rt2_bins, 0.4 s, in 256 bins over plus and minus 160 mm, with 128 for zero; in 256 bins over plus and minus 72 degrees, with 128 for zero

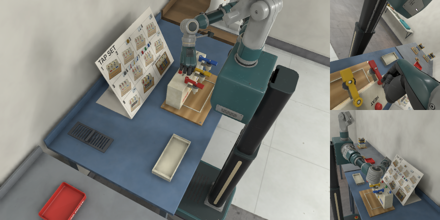R 289 -174 1021, 0 -1 -100, -50 87 0, 0, tips 21 44 80, 17 48 125, 6 43 75, -10 40 67, -22 39 60. Base. Camera 12 794 2042, 22 -56 -80, -89 -45 7

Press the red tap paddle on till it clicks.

0 128 138 121 128 128 128 255 128 128 128 128 128 128 128 128 128 128 128 128 128 128 128 128 128 128
